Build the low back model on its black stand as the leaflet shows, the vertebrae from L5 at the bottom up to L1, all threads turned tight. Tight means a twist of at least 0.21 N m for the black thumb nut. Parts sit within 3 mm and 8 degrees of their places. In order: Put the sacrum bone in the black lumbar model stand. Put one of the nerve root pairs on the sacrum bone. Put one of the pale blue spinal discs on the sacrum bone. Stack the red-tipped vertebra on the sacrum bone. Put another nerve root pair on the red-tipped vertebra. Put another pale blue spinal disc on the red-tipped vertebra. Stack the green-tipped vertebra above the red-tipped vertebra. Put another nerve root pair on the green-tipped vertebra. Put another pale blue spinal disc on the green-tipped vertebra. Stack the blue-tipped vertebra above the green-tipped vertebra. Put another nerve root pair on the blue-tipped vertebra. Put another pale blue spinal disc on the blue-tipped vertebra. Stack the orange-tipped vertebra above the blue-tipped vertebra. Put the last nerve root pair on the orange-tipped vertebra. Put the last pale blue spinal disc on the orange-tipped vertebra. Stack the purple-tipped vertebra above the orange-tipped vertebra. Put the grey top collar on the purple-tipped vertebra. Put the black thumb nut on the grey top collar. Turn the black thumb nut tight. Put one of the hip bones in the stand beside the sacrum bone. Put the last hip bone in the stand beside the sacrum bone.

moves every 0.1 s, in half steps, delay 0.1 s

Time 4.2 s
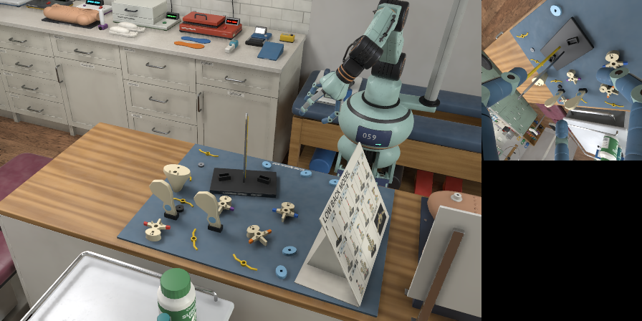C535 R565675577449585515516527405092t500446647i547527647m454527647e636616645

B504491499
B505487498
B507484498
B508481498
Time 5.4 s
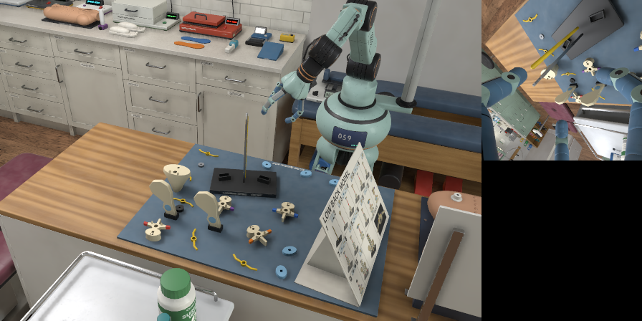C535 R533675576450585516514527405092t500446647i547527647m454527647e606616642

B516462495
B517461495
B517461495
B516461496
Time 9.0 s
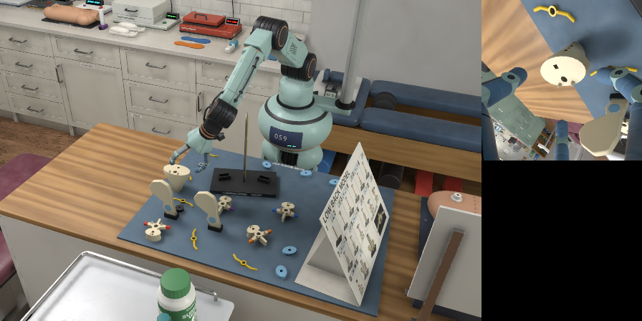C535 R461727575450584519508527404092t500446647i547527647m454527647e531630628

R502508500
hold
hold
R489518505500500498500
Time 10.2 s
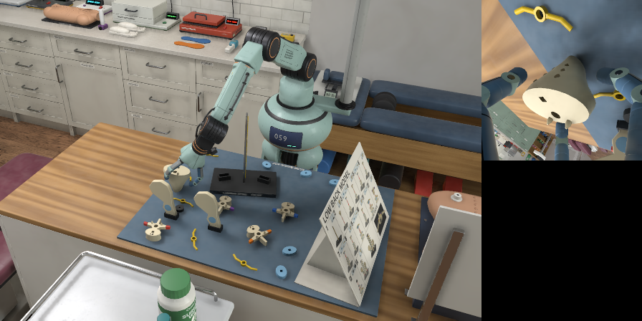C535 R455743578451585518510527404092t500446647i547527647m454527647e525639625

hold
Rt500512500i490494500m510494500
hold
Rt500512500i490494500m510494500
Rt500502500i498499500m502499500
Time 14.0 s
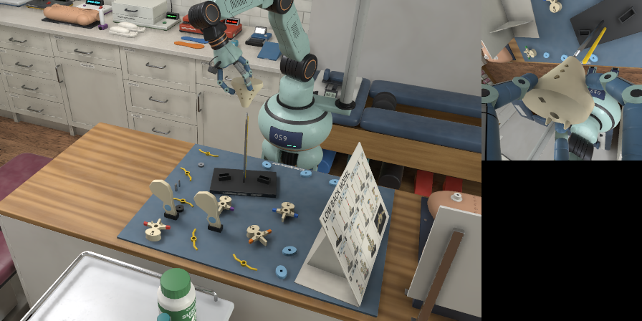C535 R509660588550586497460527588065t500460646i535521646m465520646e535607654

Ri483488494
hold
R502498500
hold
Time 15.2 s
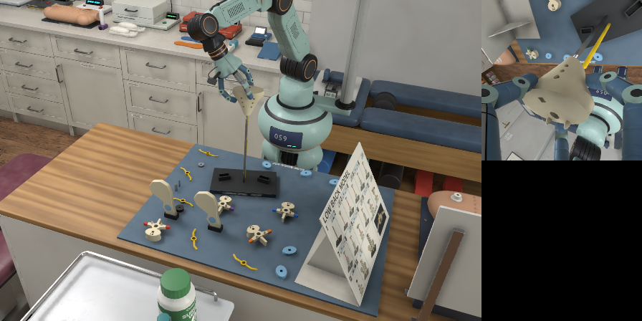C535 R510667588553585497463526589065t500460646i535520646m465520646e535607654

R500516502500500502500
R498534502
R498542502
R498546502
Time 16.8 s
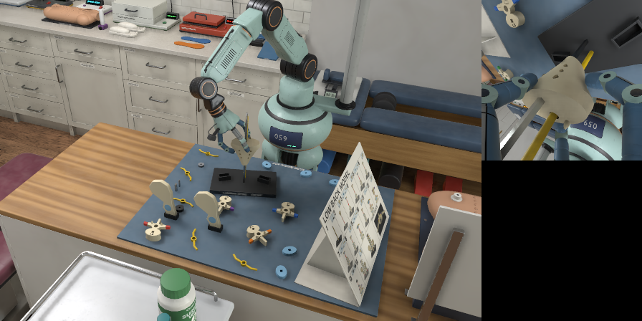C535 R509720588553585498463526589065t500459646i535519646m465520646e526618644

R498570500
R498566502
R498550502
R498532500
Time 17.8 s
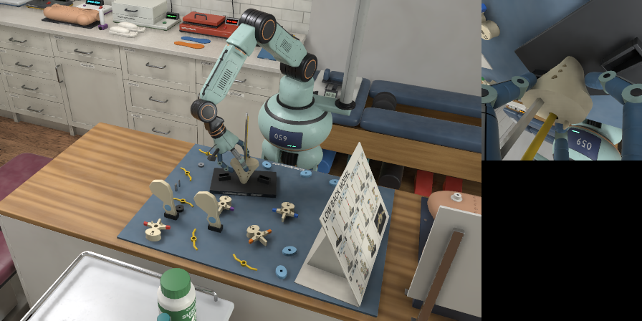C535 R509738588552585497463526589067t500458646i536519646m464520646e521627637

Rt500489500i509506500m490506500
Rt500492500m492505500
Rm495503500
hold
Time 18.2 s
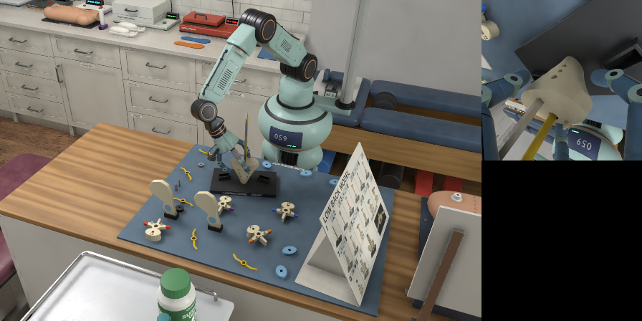C535 R509738588552585497463526589085t500449646i543524646m456525647e521627637

hold
Ri500501501
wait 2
R484486502
R468474503
R462468502
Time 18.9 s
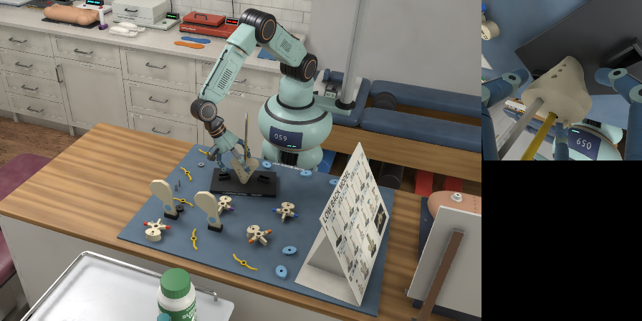C535 R508737588552585497463526589088t500448646i545526647m455526647e520627638

R466472502
R480482502
R492494501
R498500500
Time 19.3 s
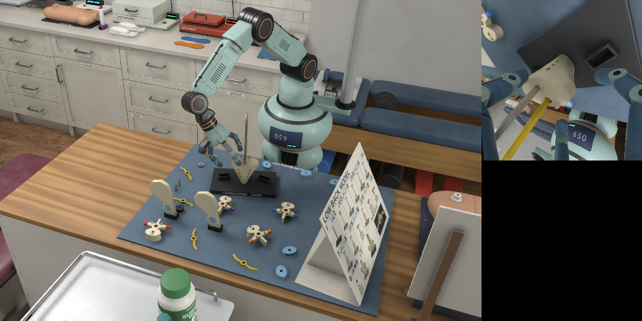C535 R501732589552585497463526589088t500448646i545526647m455526647e518627640

hold
hold
Rt500496502i504502501m496502501
Rt500486503i512507502m488507502
Rt500477501i520512501m480512501
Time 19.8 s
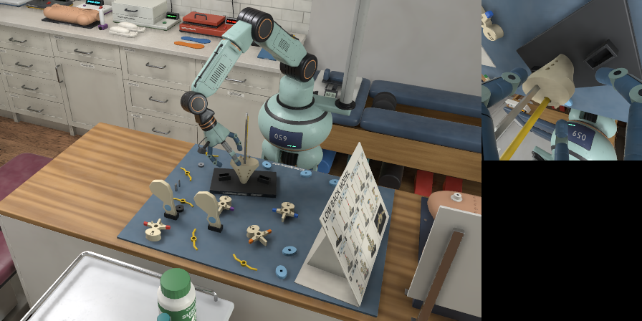C535 R501732589552585497463526589094t500445648i547527648m453527647e518627640

Rt500478499i521512499m479512499
Ri514508498
Rt500491498m493504498
Ri502501499
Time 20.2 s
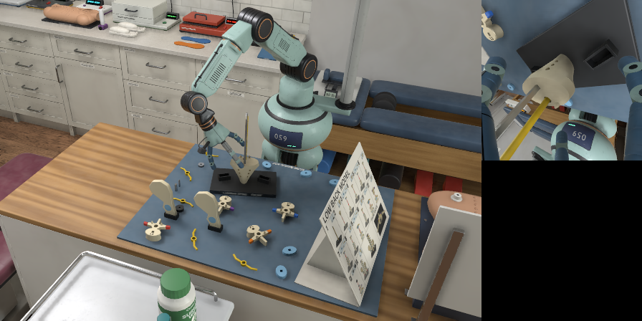C535 R501732588552585497463526589142t500420648i570540647m431540647e518627640

Rt500499499
Rt500506500i495497499m505497500
R494500497500500502500t500513500i490494500m511494500
R489500493502502502500t500512500i490494500m510494500
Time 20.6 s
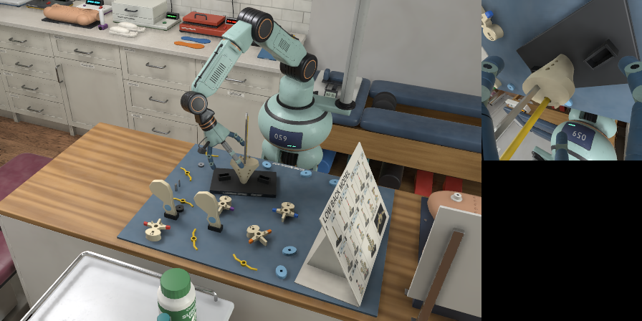C535 R501732588552585497463526589140t500422647i567539647m433539647e518627640

R481502488502504504500t500509500i491494500m509494500
R475502485503504506500t500506500i491495500m510494500
R466502480505506509500t500505500i491495500m510494500
R462502478505508509500t500505500i491495500m510495500
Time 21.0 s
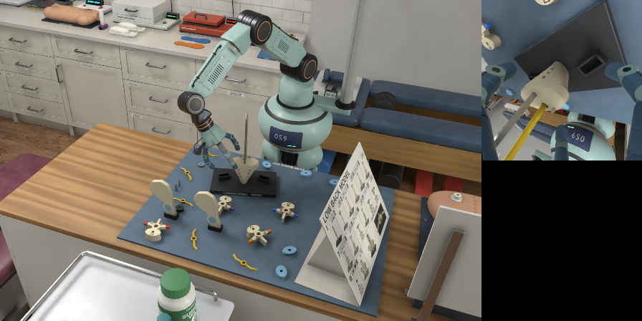C535 R496732586549587498464522591112t500434647i555531647m446531647e517629639

R458504477505508511500t500507500i491495500m510495500
R454502475505510513500t500508500i490495500m510494500
R454504475505510513500t500508500i490494500m510494498
R454506475505510513500t500508500i490494496m510494494
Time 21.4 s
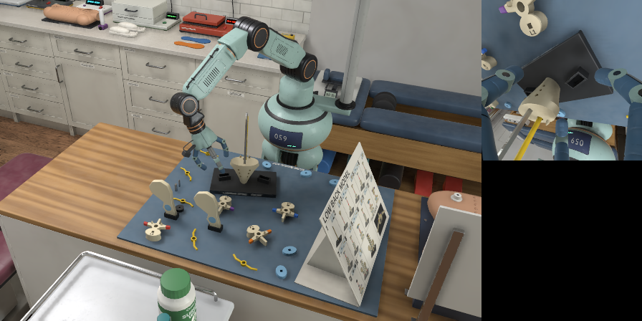C535 R486732580542591498469516594088t500443647i544525647m458524647e515634636

R454508475505512513500t500508499i490494491m510494489
R454508477505512513500t500508500i489494487m511494488
R454510477504512515500t500511495i490494490m510494492
R454512477504512515500t500512491i491494494m510495496
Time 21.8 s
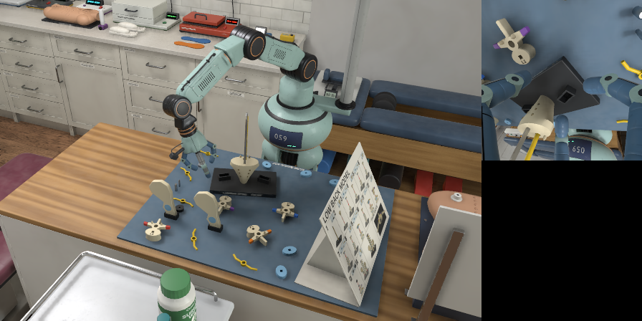C535 R476734575533594499476510597060t500453646i529517636m472516635e512641633

R454514477502514514500t500512489i491495498m508495499
R454518479502514514500t500512490i495497499
R456520481502514514500t500509495i495497500m504497500
R458524481502514514500t500507498i496498500m503498500
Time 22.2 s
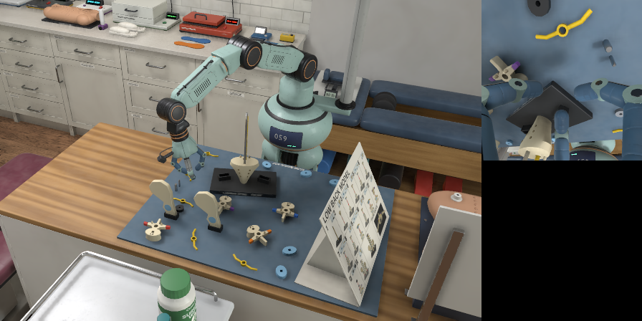C535 R466738571523597499485505599035t500470634i521512633m481511633e509649631

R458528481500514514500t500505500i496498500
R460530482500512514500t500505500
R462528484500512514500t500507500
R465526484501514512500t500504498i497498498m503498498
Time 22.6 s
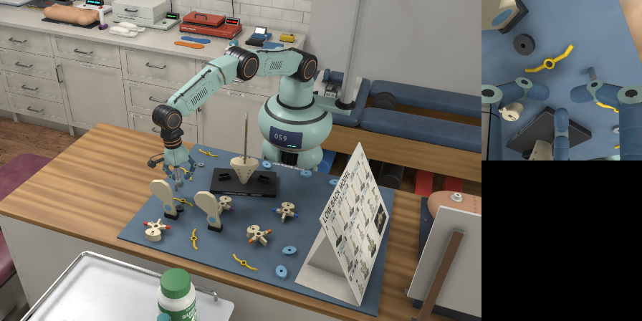C535 R456744567513599498494503600026t500477633i517510633m483509633e507658628

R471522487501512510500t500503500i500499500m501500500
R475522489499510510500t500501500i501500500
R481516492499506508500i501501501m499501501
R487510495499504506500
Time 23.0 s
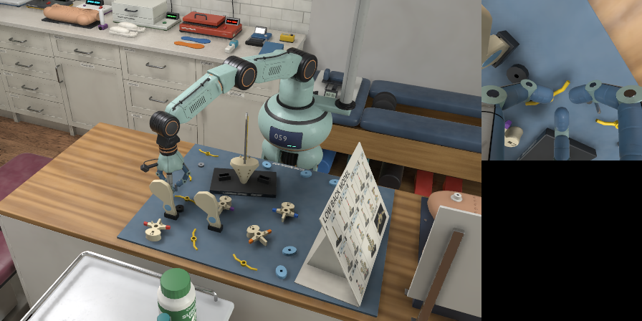C535 R450748564506600498502502600022t500481633i516509632m484509632e505666627

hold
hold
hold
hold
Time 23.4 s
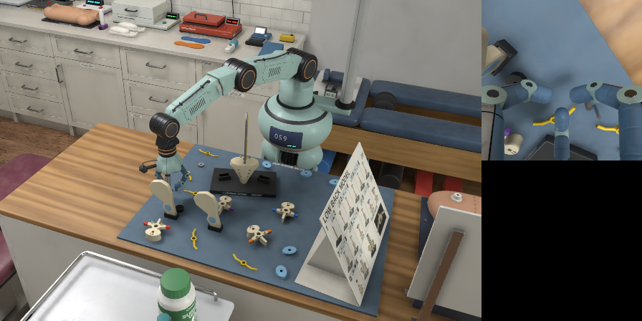C535 R449749564504600497504502600022t500481633i516509633m484509633e505668626

R498492516502490502500
R502486534502478502500
R514490554504462504500
R528500571505448507500
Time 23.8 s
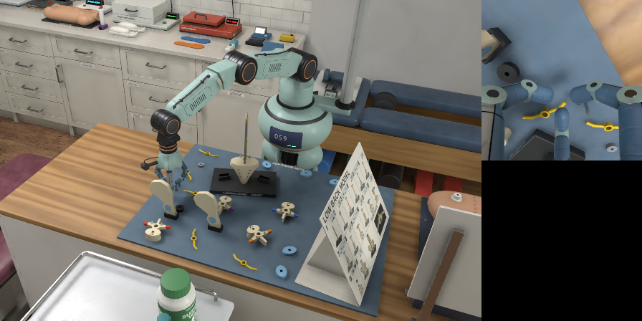C535 R449748569503600499492502600022t500481633i516509633m484509633e506662628

R545504585507440507500
R557506591508440505500
R550506576506454503500
R536504554504470500500
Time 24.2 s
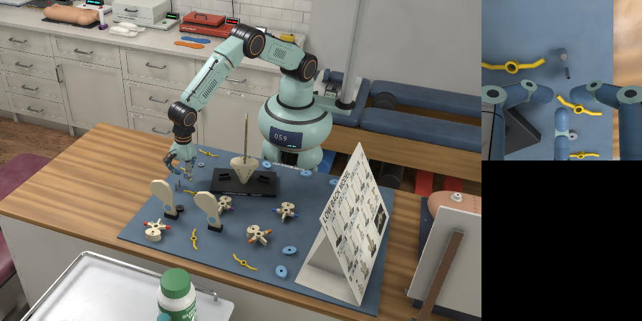C535 R459749587498600503451496587022t500481633i516510633m484509633e512640634

R521502528504484500500
hold
hold
hold
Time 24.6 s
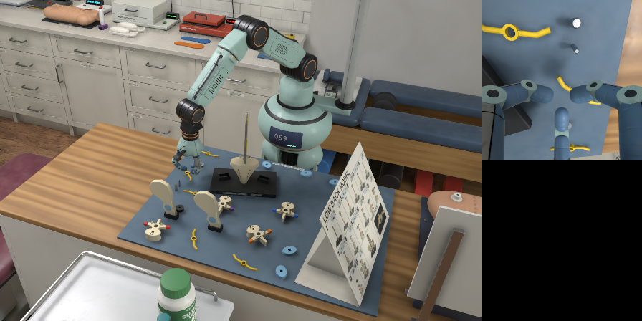C535 R463749592496600504442495582022t500481633i516510633m484509633e515633637

R500518502
R502534502500500498500
R502540502
R500536500500502498500
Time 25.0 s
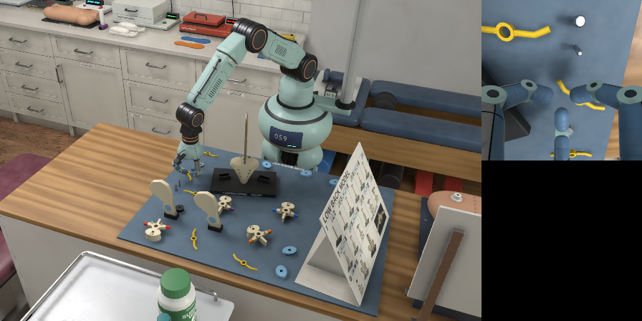C535 R463754592498600505443495582022t500481633i516510633m484509633e513635636

R500534502
R500528502500500500500
R500516502
hold
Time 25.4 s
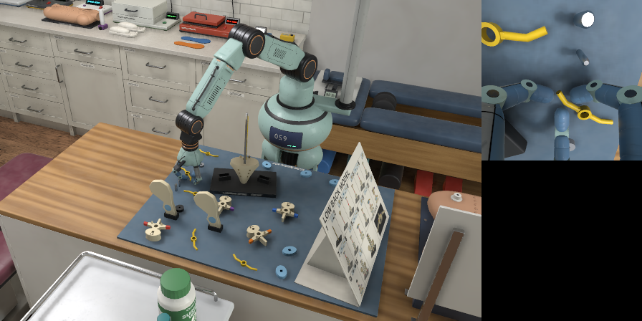C535 R463760593498600505443495582022t500481633i516510633m484509633e511640635

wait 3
R500502498
hold
R500502500
hold
Rt500504501i496497500m504497500
hold
Rt500504500i495497500m505497500
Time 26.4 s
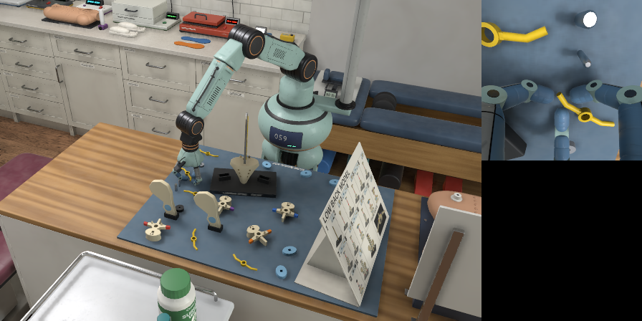C535 R463761593498600505443495582021t500482632i516509633m484509633e511640634

Rt500504500i495498500m505498500
Rt500504500i495498500m505498500
Ri495497500m502499500
R500504500t500499500i499499499m502499499
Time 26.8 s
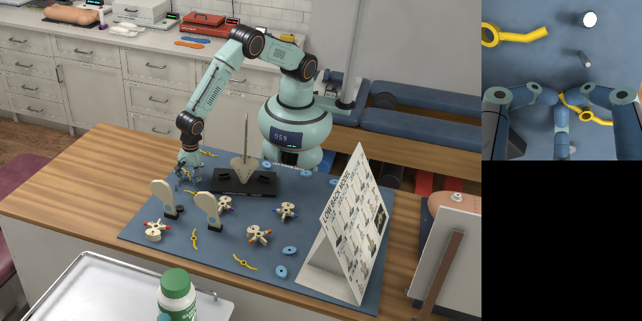C535 R463761593498600505443495582009t500487633i511506633m490506633e511640634

R500504500t500501498i496498496m504498496
R500502500t500502498i495498496m506497496
hold
Ri495498497m505498497
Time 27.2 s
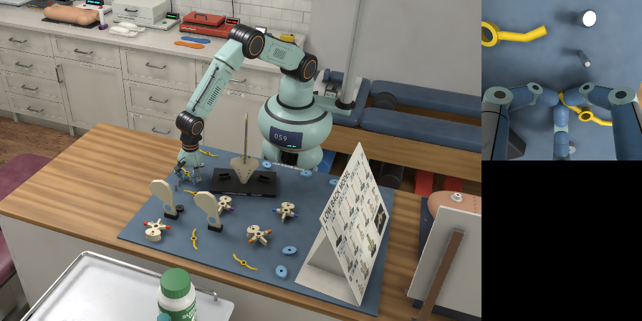C535 R463761593498600505443495582008t500488632i510505632m490505633e511640634

R500502500
hold
hold
R500492500
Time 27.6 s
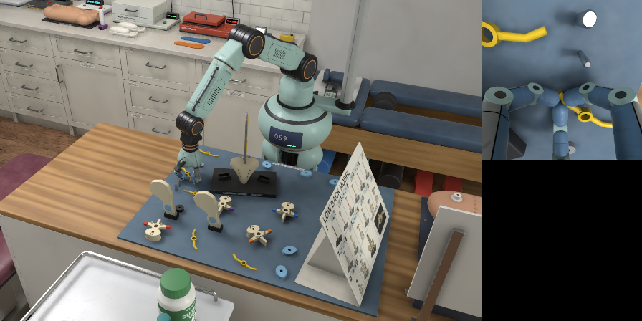C535 R463761593498600505443495582007t500488632i510505632m490504632e511640634

R500480500
R500462500
R504446500500498500500
R514422500500490500500
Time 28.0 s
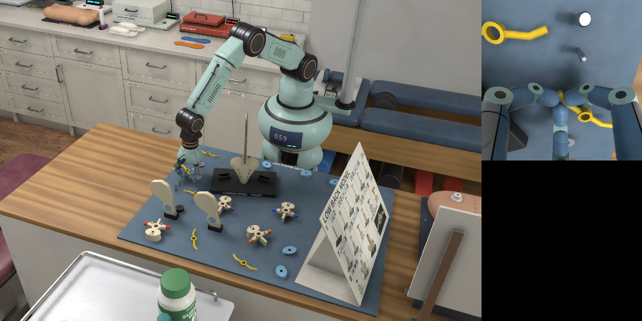C535 R463756593498600505443495582007t500488632i510505632m490504632e512638635

R526402501500482500500
R536390506502476500500
R543388511502472498500
R551388516500470498500
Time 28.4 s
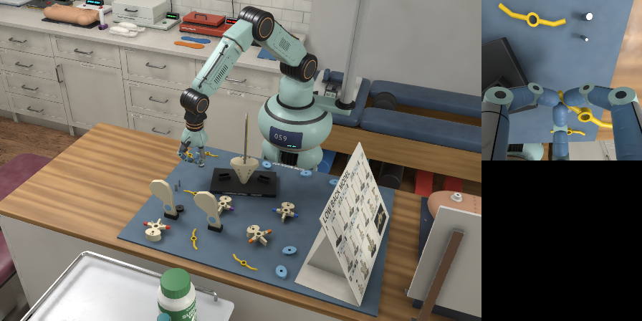C535 R468736593497600504433495574007t500488632i510505632m490504632e520624641

R556390518500468498500
R563394517502466498500
R567396513502464498500
R574400508502462498500
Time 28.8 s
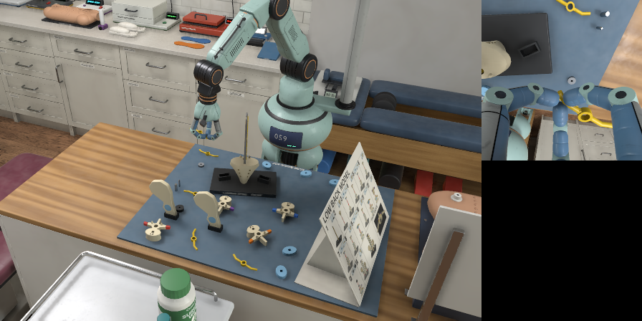C535 R480713596496600503418495557007t500488632i510505632m490504632e533609651

R578404502502460498500
R586408489502456498500
R589414479500456498500
R591422478500456498500
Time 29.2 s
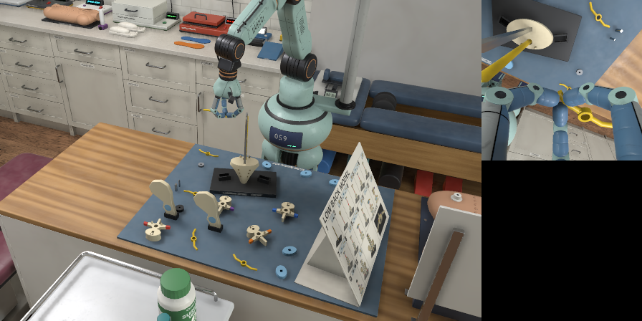C535 R497692597495600503405494530007t500488632i510505632m490504632e547600661

R585434479502458498500
R562470485502468498500
R535506492500482498500
R515514496500492498500
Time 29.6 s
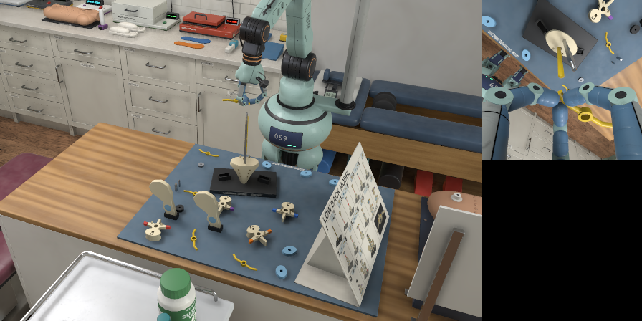C535 R514679592494600502400494501006t500488632i510505632m490503632e555596667

hold
hold
hold
R517504496504498496500
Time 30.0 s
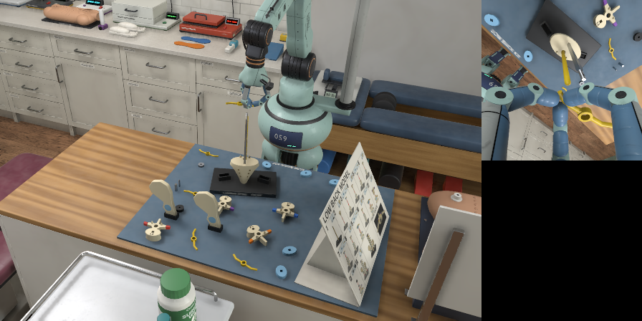C535 R516681592495600502400495497006t500488632i510505632m490503632e555596667

R531510493507496493500
R531520491507498493500
R523528494507498495500
R512534497
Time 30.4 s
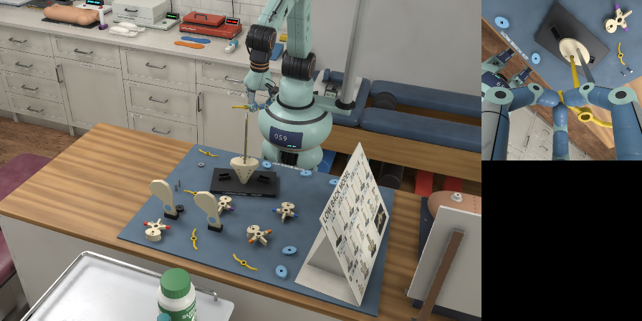C535 R521684591499600506400499496006t500488632i510505632m490503632e555597664

R504534498
R500530500
R500520500
R500510500
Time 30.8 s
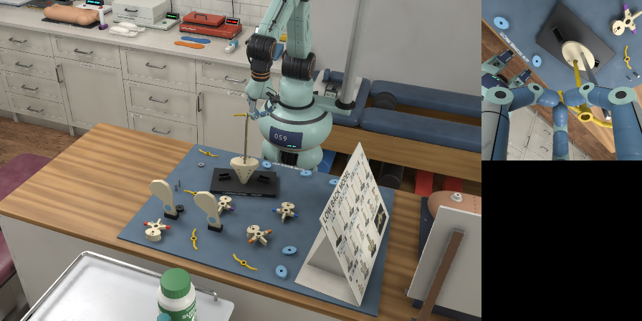C535 R522690591500600507400500495006t500488632i510505632m490503632e554598661

hold
hold
hold
R502514500499500512500
R502528500499500524500i496498498m504500498
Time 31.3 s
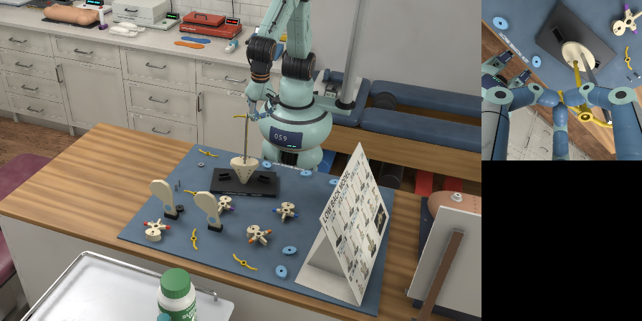C535 R522691591500600507400500495006t500488632i510505632m490503632e554598661

R502532500503500530500m503500498
R502530500503500532500t500501499i497499498
R502526498500500522500
R500526500
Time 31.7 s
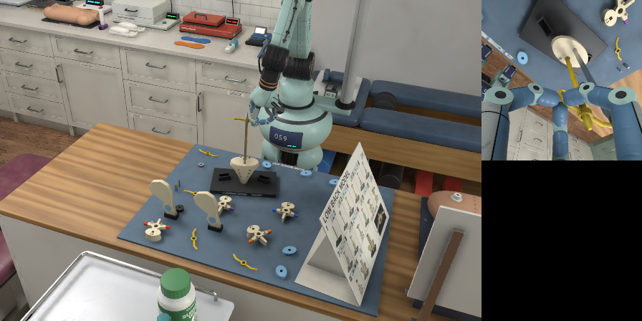C535 R522698591479598508402480495006t500488632i510505632m491503632e557598660

R498546500i497498499
R498568500t500499501m502502500
R498572498
R500574500t500500501
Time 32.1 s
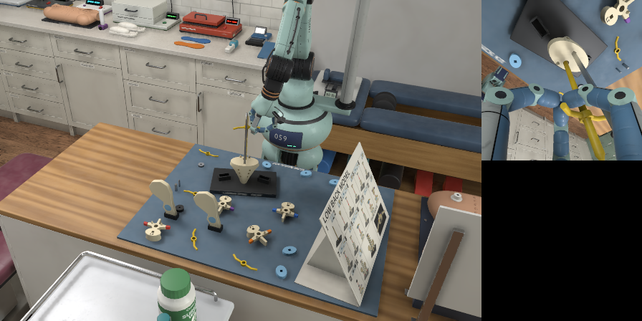C535 R522707590476597508403477495003t500489631i508505631m493503630e557600656

R500560502500500500500t500503502i498499502m502499502
R500530502
Rt500504500i497498501m503498501
Rt500505500i496498500m503498500
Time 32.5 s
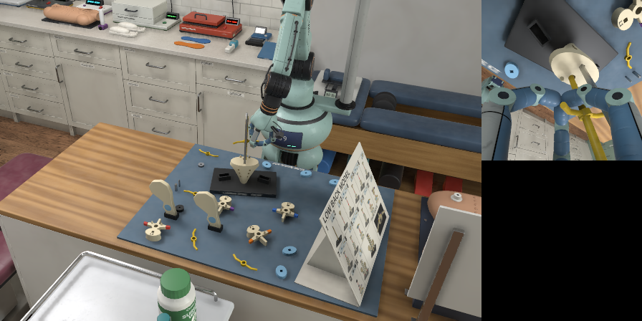C535 R521719591476597508403477495001t500490633i507504633m493504633e555603650

R500500500t500502499i497498498m503499498
Rt500503498i495498497m504498497
Rt500504497i495497496m505497496
Rm505497497
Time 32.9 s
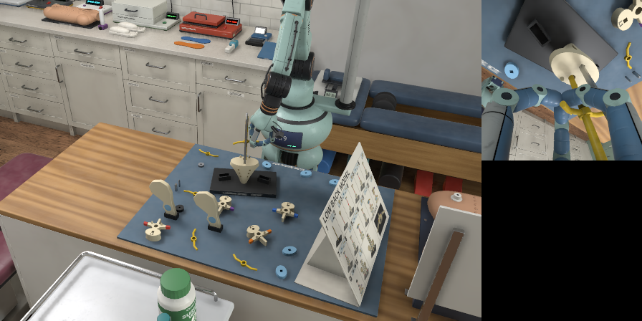C535 R522718591476597508403477495000t500492634i506504634m494503633e555603651

R500516500t500502498i497498497m503498498
R500538500t500497499i502501498m498501499
R500554500t500493499i506504499m493504499
R500562500t500493499i507504499
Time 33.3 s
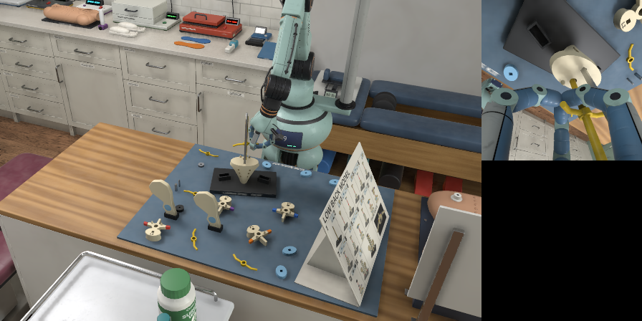C535 R522722591476597508403477495000t500491633i507504633m494503633e554604648

R500552500t500495500m494504500
R500536500
R500520502
hold
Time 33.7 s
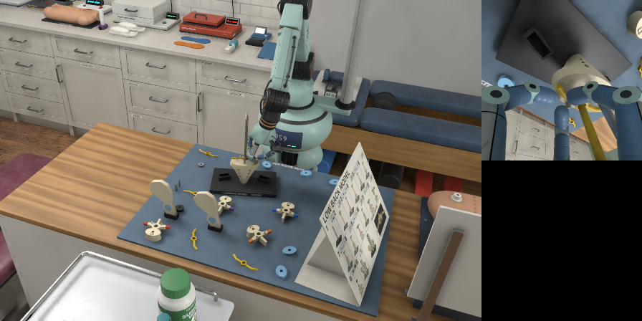C535 R522733591476597508403477495016t500484632i513507632m487508632e553608642

hold
Rt500503500i498499500m502499500
Rt500505500i496498500m504498500
Rt500505500i496498500
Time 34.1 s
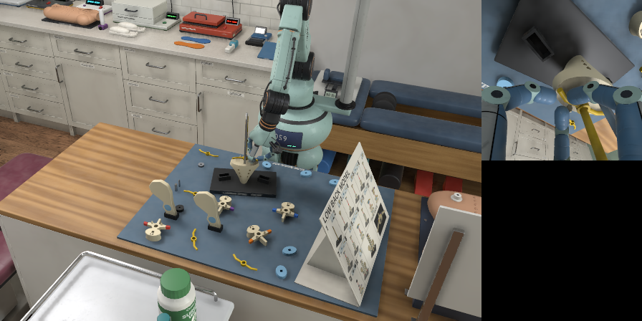C535 R522734591477597508403477495015t500485633i513507632m487508632e553609642

Rt500500499i496498500m504497500
Rt500499499i496498500m504497500
Rt500501499i499500500m500499500
Rt500503499i498499498m502500498
